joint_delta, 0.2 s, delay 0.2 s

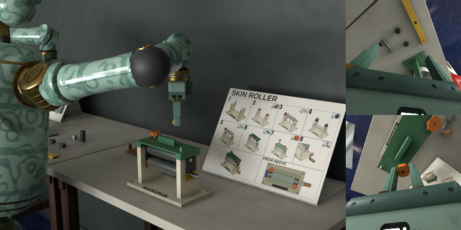R joints 143 72 -124 115 -112 110 -132, 426 -371 221, 1 1 -100, 70 72 2, 28. L joints 140 66 -117 124 143 -108 134, 400 298 233, 0 -1 -100, -71 70 -1, 110. Torso joints 272. Base. Camera -495 -1299 547, 68 70 -23, 71 -70 -1

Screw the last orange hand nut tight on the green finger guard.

R560653517589367678374490 L501499500499501499501500 B500500500
